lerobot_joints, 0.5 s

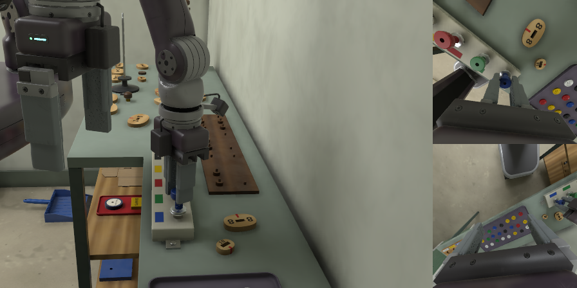R joints 5 -6 21 113 0 52 -5, 353 -216 264, 0 0 -100, 0 100 0, 94. L joints -26 24 33 95 0 28 -107, 397 29 77, -1 1 -100, 74 -68 -1, 25. Torso joints 682. Base. Camera 572 -602 442, -17 91 -39, 98 20 5
{"right_j1.pos": 5.2, "right_j2.pos": -5.7, "right_j3.pos": 20.7, "right_j4.pos": 113.0, "right_j5.pos": 0.0, "right_j6.pos": 52.0, "right_j7.pos": -5.2, "right_grip.pos": 100, "left_j1.pos": -25.5, "left_j2.pos": 24.4, "left_j3.pos": 33.2, "left_j4.pos": 95.1, "left_j5.pos": -0.4, "left_j6.pos": 27.8, "left_j7.pos": -106.8, "left_grip.pos": 26, "t1.pos": 681.9, "forward.pos": 0.0, "left.pos": 0.0, "turn_left.pos": 0.0}

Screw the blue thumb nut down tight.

{"right_j1.pos": 5.2, "right_j2.pos": -5.7, "right_j3.pos": 20.7, "right_j4.pos": 113.0, "right_j5.pos": 0.0, "right_j6.pos": 52.1, "right_j7.pos": -5.2, "right_grip.pos": 100, "left_j1.pos": -25.7, "left_j2.pos": 24.1, "left_j3.pos": 33.4, "left_j4.pos": 95.3, "left_j5.pos": -0.7, "left_j6.pos": 27.2, "left_j7.pos": -98.5, "left_grip.pos": 0, "t1.pos": 681.9, "forward.pos": -0.2, "left.pos": 0.0, "turn_left.pos": 0.0}
